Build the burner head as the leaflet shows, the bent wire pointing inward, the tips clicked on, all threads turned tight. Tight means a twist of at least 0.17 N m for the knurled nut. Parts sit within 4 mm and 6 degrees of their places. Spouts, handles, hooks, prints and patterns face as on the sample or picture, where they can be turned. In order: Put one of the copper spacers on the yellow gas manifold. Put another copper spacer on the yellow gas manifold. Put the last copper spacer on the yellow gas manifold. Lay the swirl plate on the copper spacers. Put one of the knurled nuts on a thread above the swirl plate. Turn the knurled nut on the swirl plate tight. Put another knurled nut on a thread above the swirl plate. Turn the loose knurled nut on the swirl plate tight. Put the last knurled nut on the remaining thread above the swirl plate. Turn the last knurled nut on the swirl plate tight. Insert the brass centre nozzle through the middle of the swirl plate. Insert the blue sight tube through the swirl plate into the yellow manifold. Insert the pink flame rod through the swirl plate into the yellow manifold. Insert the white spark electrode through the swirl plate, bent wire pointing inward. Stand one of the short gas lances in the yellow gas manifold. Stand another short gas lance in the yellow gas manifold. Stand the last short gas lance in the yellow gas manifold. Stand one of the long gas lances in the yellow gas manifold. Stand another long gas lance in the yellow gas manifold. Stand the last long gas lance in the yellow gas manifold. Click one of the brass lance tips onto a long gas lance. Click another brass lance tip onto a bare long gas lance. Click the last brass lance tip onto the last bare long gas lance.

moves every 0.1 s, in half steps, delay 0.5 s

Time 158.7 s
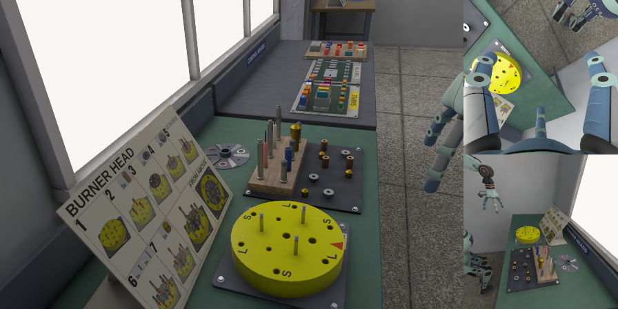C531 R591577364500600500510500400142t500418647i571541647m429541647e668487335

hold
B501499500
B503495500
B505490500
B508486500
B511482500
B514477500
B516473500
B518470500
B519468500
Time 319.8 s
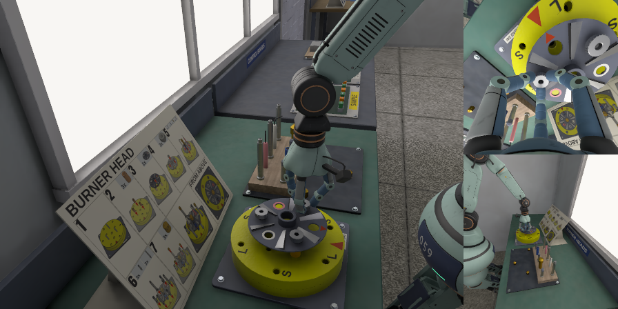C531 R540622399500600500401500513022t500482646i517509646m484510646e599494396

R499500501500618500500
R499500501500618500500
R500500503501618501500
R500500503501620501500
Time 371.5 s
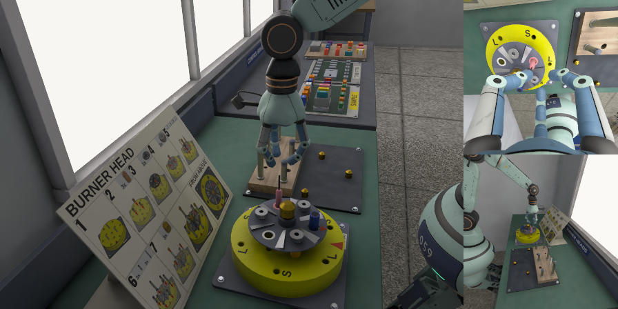C531 R527597415500600499577501564031t500477647i520512647m480512647e603492399

R506502609
R505502611
R505502608
R506500609
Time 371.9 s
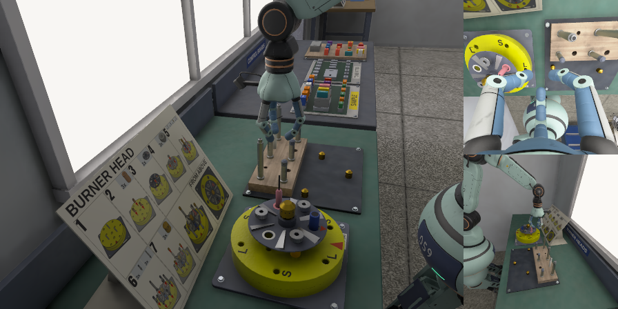C531 R529597442500600499577501564031t500477647i520512647m480512647e600494406

R506502609
R507510606
R505522599503500500500
R502542578
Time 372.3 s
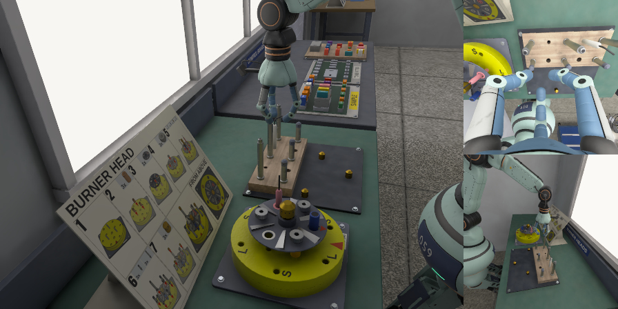C531 R530597463500600499577501564031t500477647i520512647m480512647e595498416

R501560554
R502556528
R500540508
R500520500
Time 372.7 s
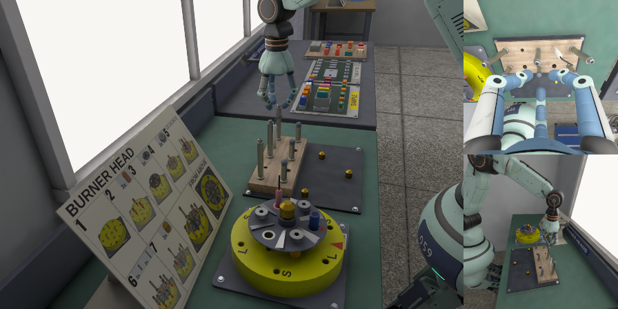C531 R532599486500600499577501564031t500477647i520512647m480512647e590505429

hold
hold
R500514500
R500530500
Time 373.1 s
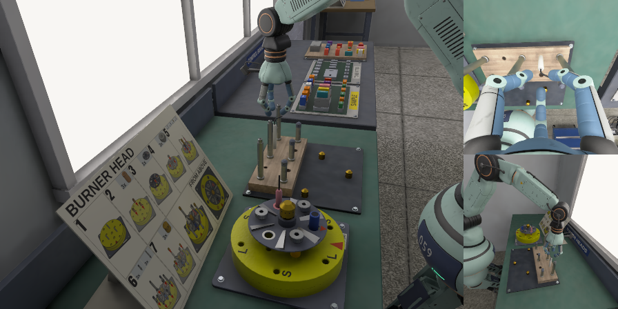C531 R532611494500600500577500564031t500477647i520512647m480512647e587511435

R500544500
R500550500
R500544500
R500528500
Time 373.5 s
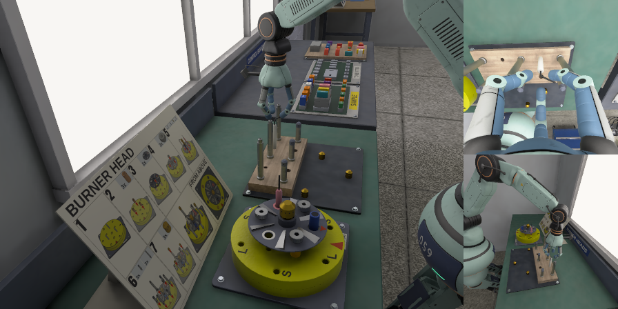C531 R533612494500600500577500564031t500477647i520512647m480512647e586511436

R501514499
hold
hold
hold
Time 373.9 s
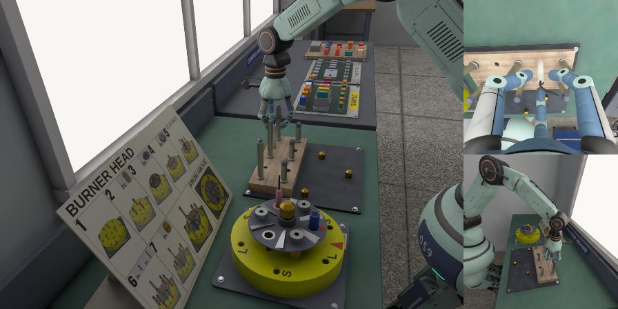C531 R533622494500600500577500564031t500477647i520512647m480512647e584515438

Rt500511500i490494500m510494500
Rt500507497i491495496m510494495
Rt500504500i497498500m504497500
Rt500504500i496498500m504497500
Rt500502502i499499502m501499502
Rt500504501i497498501m503498501
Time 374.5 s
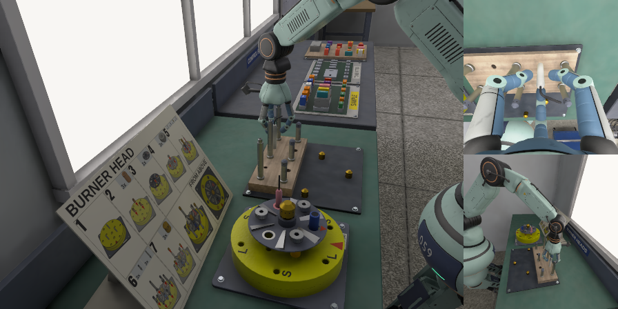C531 R533624494500600500577500564031t500477647i520512647m480512647e583515438

Rt500507497i491495495m510494495
Rt500516490i480488486m521488485
R500492500t500519488i477486482m524486482
R500478500t500515491i481489487m519489486
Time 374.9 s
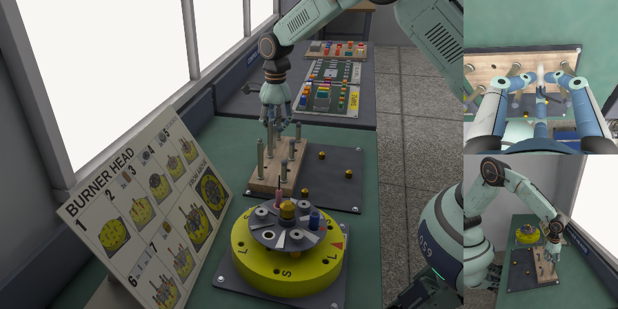C531 R533624494500600500577500564014t500485646i513508646m487507647e583515438

R500462500t500515491i480489486m519488486
R500450500t500517490i478489484m521487484
R500436500t500518489i477488483m522486483
R501420499t500519489i476488483
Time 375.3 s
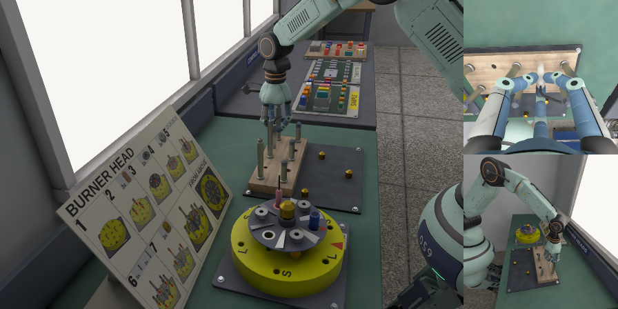C531 R533624494500600500577500564008t500487646i511506646m490506646e584515438

R500406494i476488482m523485482
R499398487i475488482
R497400473
R496404457
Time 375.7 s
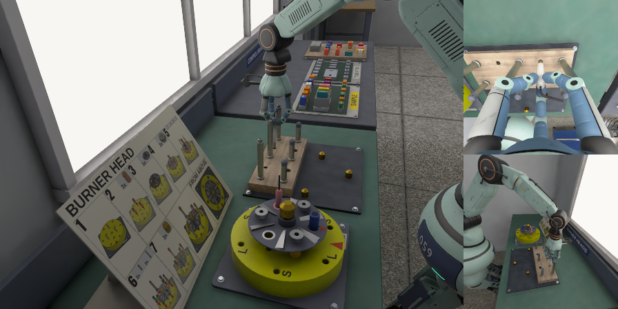C531 R533615494500600500577500564008t500488645i511505645m491506645e586511436

R495414439
R491428420
R490450408
R490470399
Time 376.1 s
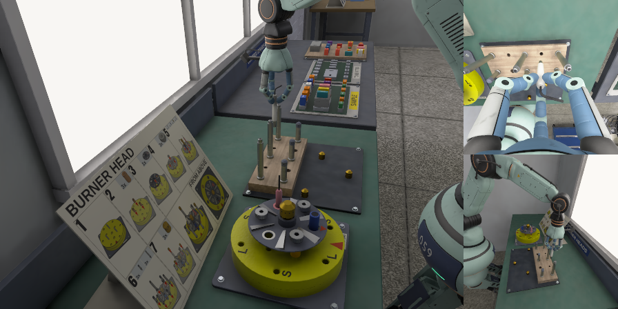C531 R532594492499600500577500564007t500488645i511505645m491506645e591505430

R488486393
R488500393
R488506393
R489508395
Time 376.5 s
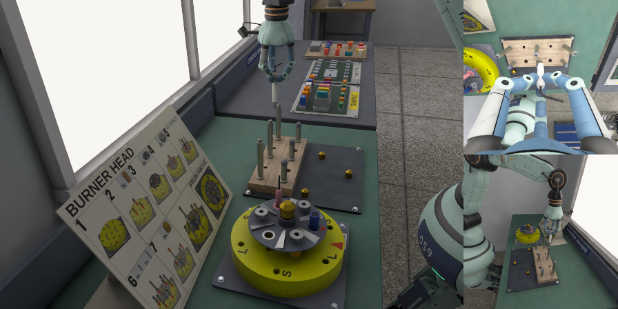C531 R531577477499600501577500564007t500488645i511505645m491506645e597498418

R489510392
R488510393
R488510393
R488510393
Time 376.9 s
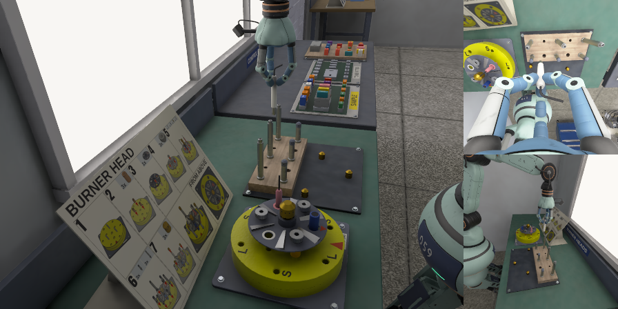C531 R528574454500600501577500564007t500488645i511505645m491506645e602494407

R488510393
R489512395i476489483m522484483
R489518398
R488524399
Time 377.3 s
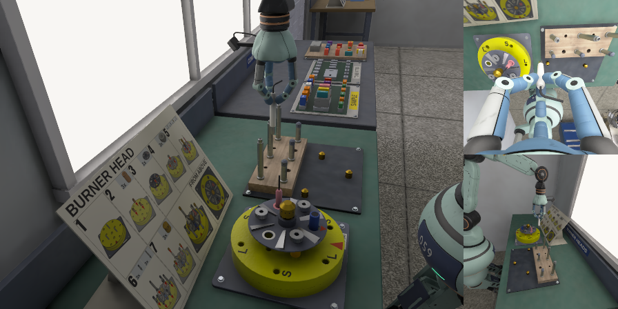C531 R525576431500600501577499564007t500488645i511505645m491506645e605492400

R489532406
R490542416
R491554429
R493564443
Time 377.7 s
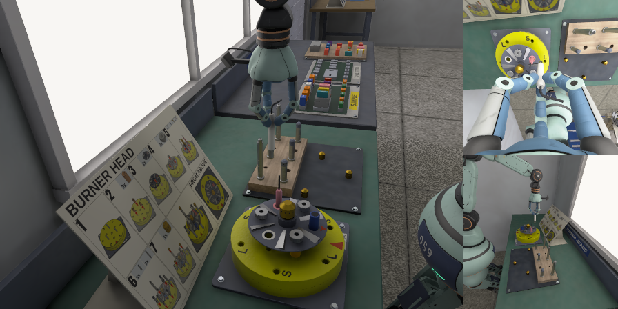C531 R522579407500600501577499564007t500488645i510506645m490506645e606491396

R496562463
R498548483
R499528496
R500512500
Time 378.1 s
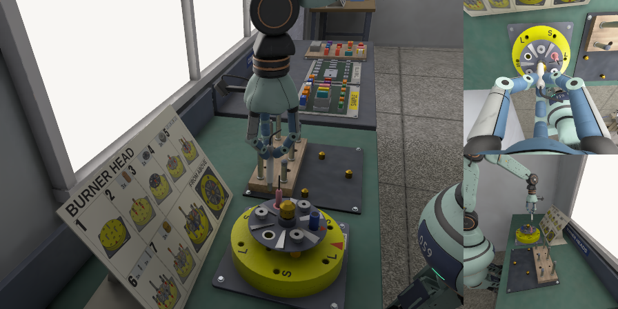C531 R520587388500600501577499564007t500488645i510506645m490505645e601493392

hold
hold
hold
R500502500500506500500
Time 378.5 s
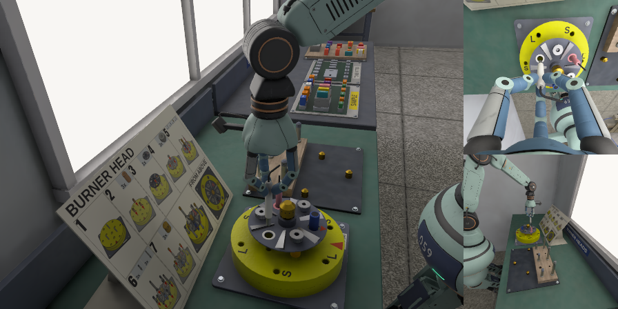C531 R519599381500600501577499564007t500488645i510506645m490505645e596495391

R501504499500514500500
R501504499500516500500
R501506499500514500500
R500512500500508500500
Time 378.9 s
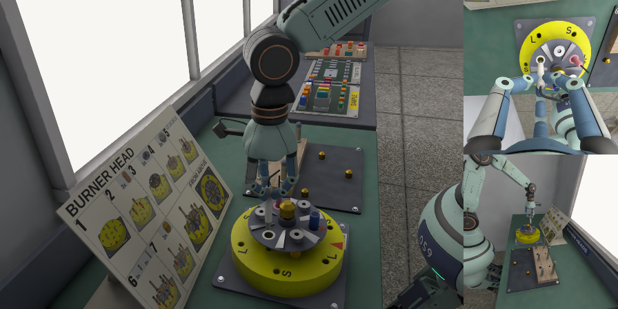C531 R519600381500600500577500564007t500488645i510506645m490505645e596495391

R500516500
R500518500
R500520500
R500526500
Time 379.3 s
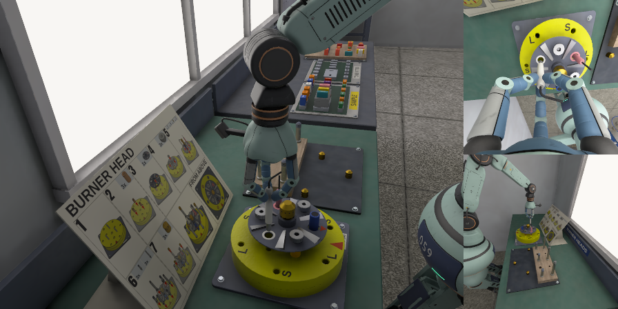C531 R519601380500600500583500556007t500488645i510506645m490505645e596496391

R500530500
R500530500
R500530500
R500532500
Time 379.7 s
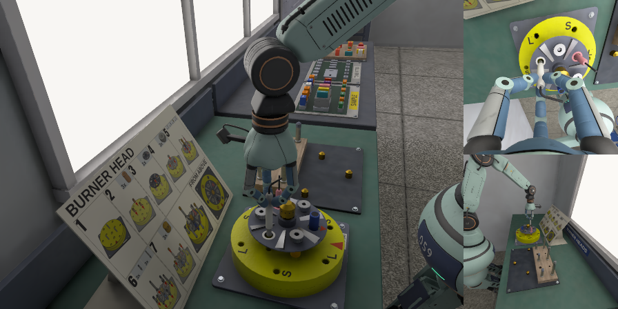C531 R519605380500600500584500555007t500488645i510506645m490505645e594496390

R500532500
R500528500
R500526500
R500524500
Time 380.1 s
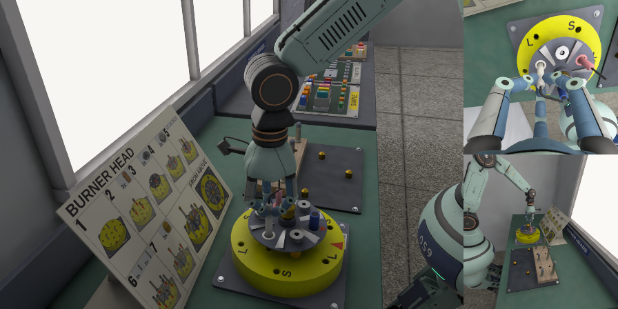C531 R519612380500600500584500555007t500488645i510506645m490505645e590498390

R500520500
R500510500t501519488i475489483m522484482
R500500500
hold
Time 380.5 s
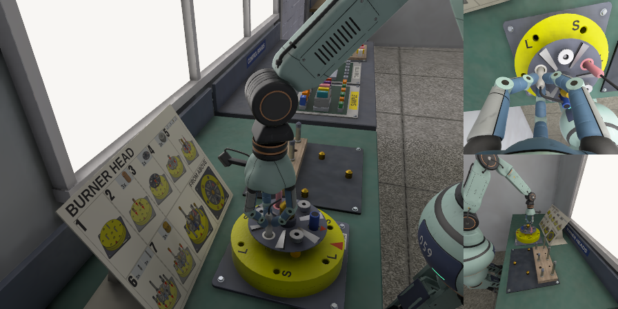C531 R519617380500600500584500555007t500488645i510506645m490505645e587500390

Rt501520488i474488482m523483481
hold
Rt501521487i474488481m524483480
Rt500516491i480490487m519486486
Rt500505497i493497496m507495496
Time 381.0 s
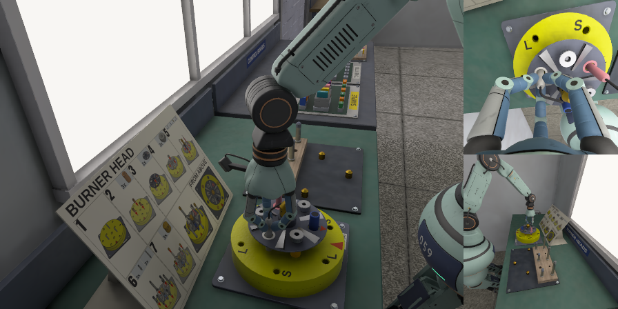C531 R519619380500600500584500555009t500487645i511506645m490506646e587500389

Rt500499500i501500500m499500500
Rt500497500i502502500m497501500
Rt500495500i504503500m496502500
Rt500489500i509506500m490506500
Rt500491501i509506501m490506501
Ri506504501m493504501
R500498500
R500484500
R500466500
R501448501
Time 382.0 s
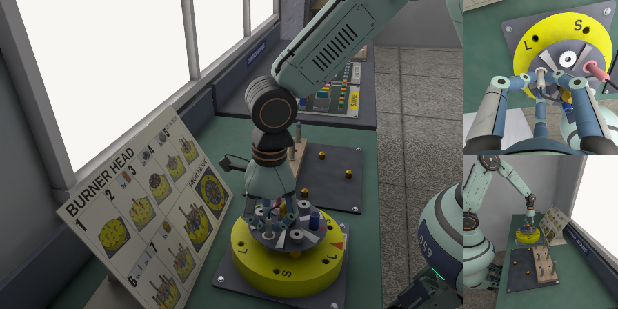C531 R519619380500600500584500555023t500479645i517510645m484509646e587501389

R503440509
R507442537500496500500
R515448568500492500500
R520462591500490500500
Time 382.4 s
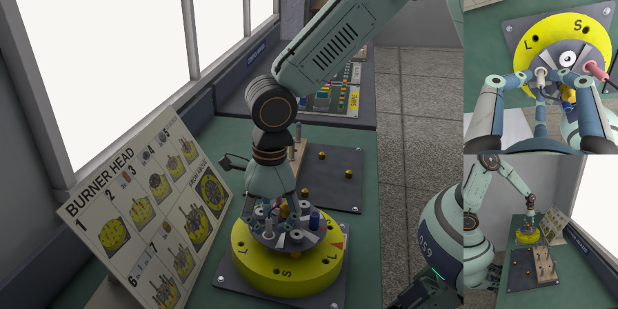C531 R519617380500600500584500555033t500476646i521512646m479512647e589499390

R522478600500490500500
R522490603501490499500
R524494604501490499500
R524500604501490499500
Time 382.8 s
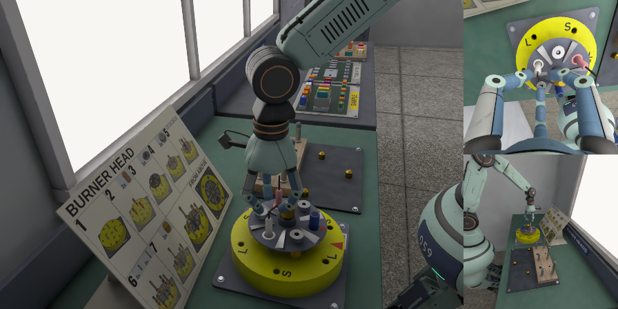C531 R520604386500600500582500557033t500476646i521512646m479512647e597495393

R522504603501490499500
R522512603501490499500
R521520595503492500500
R520532588503492500500
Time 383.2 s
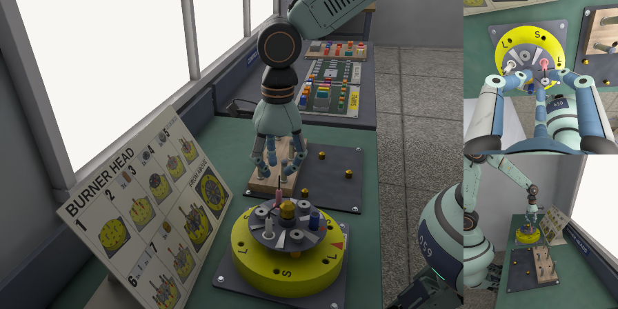C531 R525600408500600500578500563033t500476646i521512646m479512647e601493398

R516544578501492499500
R509558560500492500500
R507568543501492501500
R505558523503494500500
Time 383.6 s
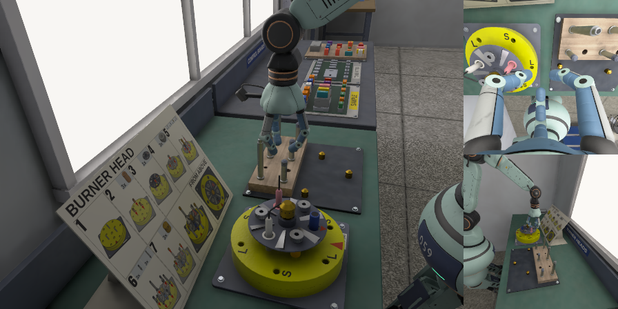C531 R531601430500600499573500568033t500476646i521512646m479512647e601494404

R503538509501496499500
R501518499
R501506499
hold
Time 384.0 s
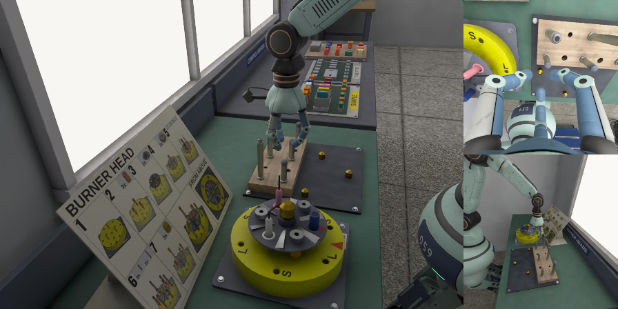C531 R534612445500600499569501573033t500476646i521512646m479512647e594498411

R500500500
hold
R497510500
R499520501
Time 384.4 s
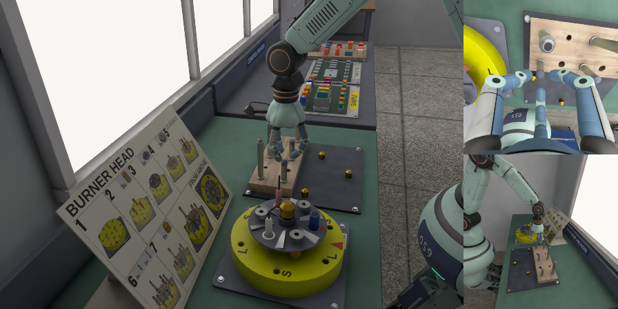C531 R535619447500600500567500574033t500476646i521512646m479512647e591499413

R500530500
R500532500
R500528500
R500520500
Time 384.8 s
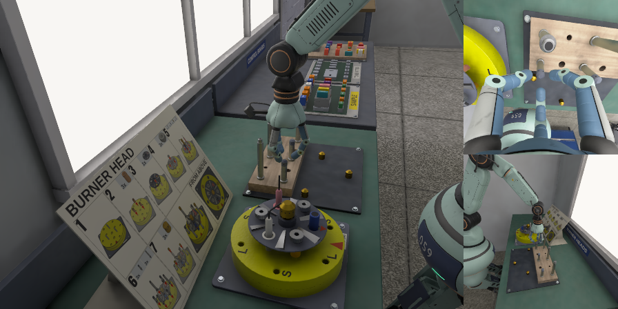C531 R535620447500600500567500574033t500476646i521512646m479512647e591500413

R500510500
hold
hold
Rt500505500i496497500m505497500
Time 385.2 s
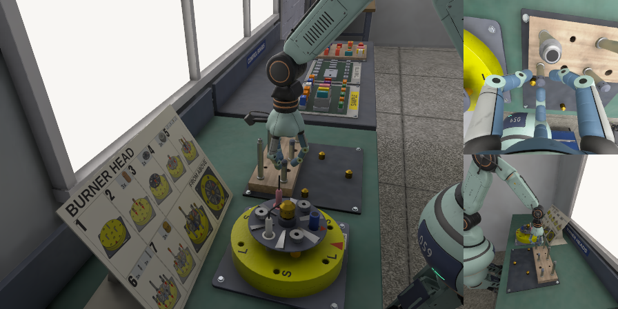C531 R535627448500600500567500574033t500476646i521512646m479512647e588502415

Ri497498499m504498498
Rt500512495i485491493m516491492
Rt500504500i497498500m504498500
Rt500503501i499499502m500500502
Rt500501500i499499500m501500500
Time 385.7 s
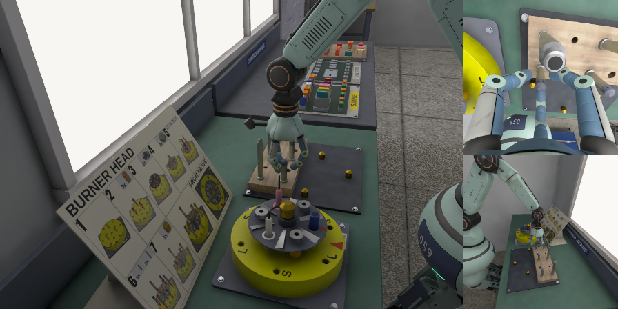C531 R535628447500600500567500574031t500476646i520512646m479512647e587503415

Rt500516492i481489488m519489488
Rt500526484i468481475m532482475
R500498500t500527483i468482474m532482474
R500484500m530482474
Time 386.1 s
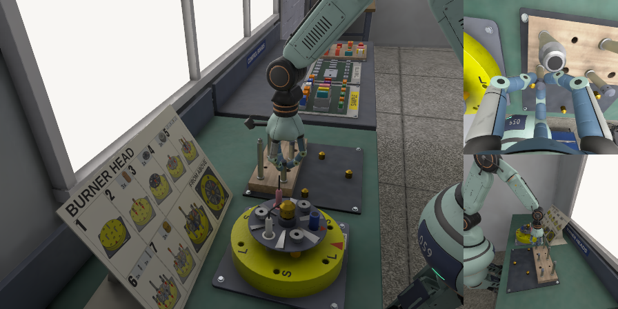C531 R535628447500600500567500574016t500484646i514508645m486508645e587503415

R500468500i470483474
R500454500
R501442499500498500500
R499426493500494500500
